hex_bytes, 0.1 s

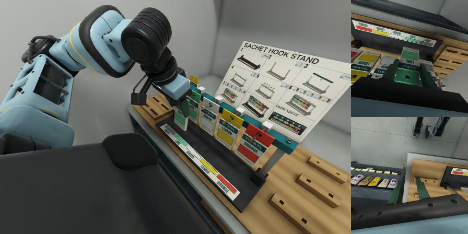R 313 228 -42, 0 100 0, -85 0 52, 32. L 11 251 327, 29 93 24, -62 -1 78, 54. Base. Head 51 41. Camera 1296, 0 66 75, 100 0 0

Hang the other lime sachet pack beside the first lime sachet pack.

800800800800800800B4A80080080080080080099C800800800800800
